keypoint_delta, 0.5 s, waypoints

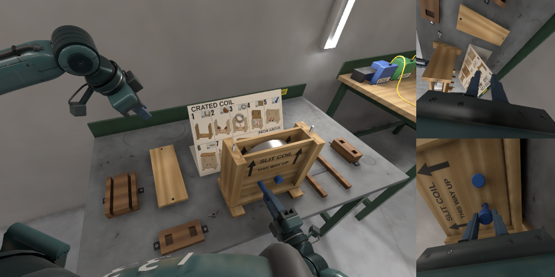R 200 574 325, -32 -2 95, -1 100 1, 28. L -172 297 420, 23 88 42, -53 -25 81, 24. Base. Head 19 43. Camera 682, 0 69 73, 100 0 0

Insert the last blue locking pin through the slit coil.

R488500539499527500499472499 L500500500 B500500500
